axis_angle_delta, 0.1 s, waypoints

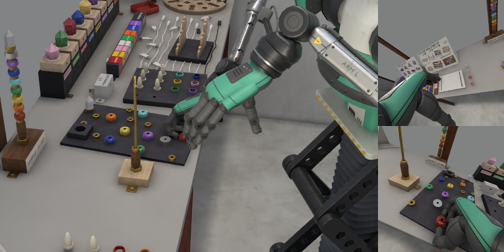R 373 -254 808, 14 32 -94, 92 -40 0, 17, tips 17 24 106, 17 69 107, 6 43 74, -10 40 66, -21 39 59. L 432 250 1174, 0 0 -100, -100 0 0, 96, tips 15 12 123, 21 -106 124, 4 -106 125, -13 -107 122, -28 -104 102. Base. Camera 712 1075 1751, -21 -81 -55, -97 23 4

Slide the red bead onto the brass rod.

right position: -0.1 -0.1 -0.3; gripper: 1.2; thumb: 0.1 0.3 0.0; index: 0.1 -0.6 0.0; middle: 0.0 0.0 0.0; ring: 0.0 0.0 0.0; little: 0.0 0.0 0.0
left position: 0.1 -0.1 -0.1; rotation: -0.04 -0.98 0.17 0.1
base: 0.0 0.0 0.0
